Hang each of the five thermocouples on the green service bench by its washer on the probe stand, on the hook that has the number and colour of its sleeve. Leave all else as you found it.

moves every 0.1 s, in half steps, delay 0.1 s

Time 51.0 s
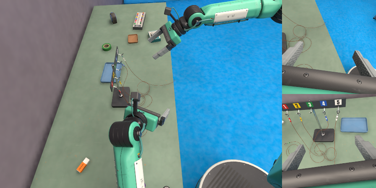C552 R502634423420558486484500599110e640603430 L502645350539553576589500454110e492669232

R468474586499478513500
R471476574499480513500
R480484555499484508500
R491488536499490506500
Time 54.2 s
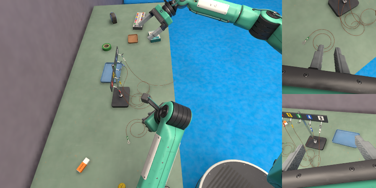C552 R494629444419550470465500594110e625620427 L494662346456581540567499574024e486662248

L499514491491464491500e486458522
L497512492493464490500e488458521
L495512493496464491500e490458517
L495514493496466491500e492460516
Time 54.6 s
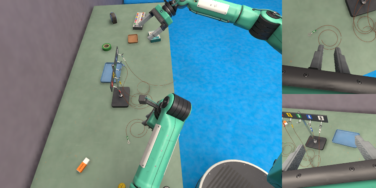C552 R494629444419550470465500594110e625620427 L492666344453585524544499590024e484653252

L494514492496466491500e493460515
L493514493496466491500e494458516
L491512494498464490500e495460513
L491512494498464490500e496462515
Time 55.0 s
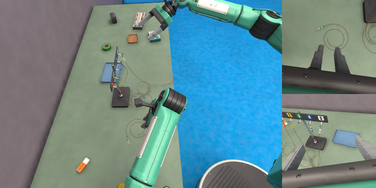C552 R494629444419550470465500594110e625620428 L490669343456589509519500598024e482644254

L489514495498466490500e496462512
L488514494499466488500e497466507
Re492502496 L487512495500464490500e499464506
Re492506496 L487512495500464490500e499464506
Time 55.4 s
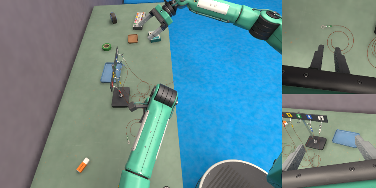C552 R494629444419550470465500594110e625620428 L487673342462593497492500600024e482635256

L485512496503466490500e499476506
Re494502495 L485514496503464490500e501480504
L485514496503464490500e500490507
L485512496503466490500e500504507
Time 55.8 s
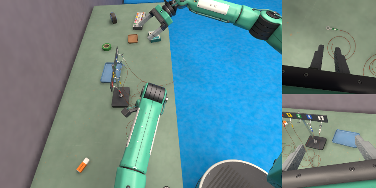C552 R494629444419550470465500594110e625620428 L483676341471595490466500594024e482631256

L486512498505466489500e500510503
L486514498506464491500e500512503
L486514498506464491500e500510503
L486514498506466491500
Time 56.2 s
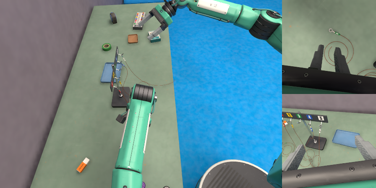C552 R494629444419550470465500594110e625620428 L480680341482597487442500581024e482633256

L484512499507466493500
L486512500508464494500
L486514500508464494500
L486514500508464494500
